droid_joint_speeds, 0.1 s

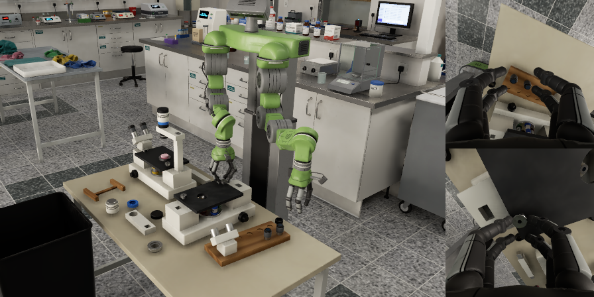R joints -56 12 72 18 135 127 -147, 366 230 156, 0 0 -100, 93 -36 0, 21, tips 18 -18 147, 18 19 147, -18 17 147, -18 -17 147. L joints 61 -1 78 35 122 146 -99, 312 605 185, 0 0 -100, 94 33 0, 45, tips 19 31 146, 18 -30 147, -18 -31 146, -18 30 147. Torso joints 664. Base. Camera 1370 1488 976, -57 -72 -39, -79 62 2

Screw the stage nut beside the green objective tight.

[-0.07, 0.03, -0.27, 0.37, -0.15, 0.24, 1.82, 0.97, 0.000, 0.050, -0.019, 0.000, -0.074, -0.034, 0.000, -0.073, -0.031, 0.000, 0.073, -0.031, 0.00, 0.00, 0.00, 0.00, 0.00, 0.00, 0.00, 0.64, 0.000, 0.000, 0.000, 0.000, 0.000, 0.000, 0.000, 0.000, 0.000, 0.000, 0.000, 0.000, 0.000, 0.000, 0.000, 0.00]
